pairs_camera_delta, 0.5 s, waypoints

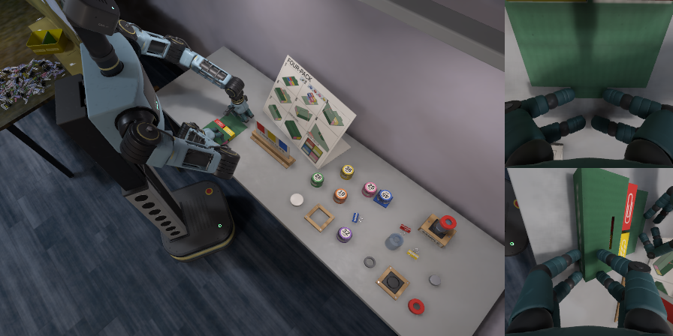R -161 -124 1461, 45 8 89, 58 -78 -22, 20, tips 19 -18 131, 19 18 130, -19 18 131, -19 -18 131. L -49 -251 1562, 12 45 88, -68 -61 41, 31, tips 19 23 108, 19 -24 109, -19 -12 103, -19 11 103. Base. Camera 1233, -8 -48 -87

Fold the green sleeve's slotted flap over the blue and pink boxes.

R: position x=+1 y=+1 z=+2 rotation rx=-0.2 ry=-0.1 rz=+0.1 grip=-1 thumb thumb_x=+0 thumb_y=+0 thumb_z=+0 index index_x=+0 index_y=-1 index_z=+0 middle middle_x=+0 middle_y=-1 middle_z=+0 ring ring_x=+0 ring_y=+0 ring_z=+0 | L: position x=-8 y=-15 z=-34 rotation rx=+14.2 ry=+12.3 rz=-8.3 grip=-15 thumb thumb_x=+0 thumb_y=-10 thumb_z=-5 index index_x=+0 index_y=+14 index_z=-7 middle middle_x=+0 middle_y=+0 middle_z=-1 ring ring_x=+0 ring_y=+0 ring_z=+0 | base forward=+0 left=+0 turn_left=+0.0
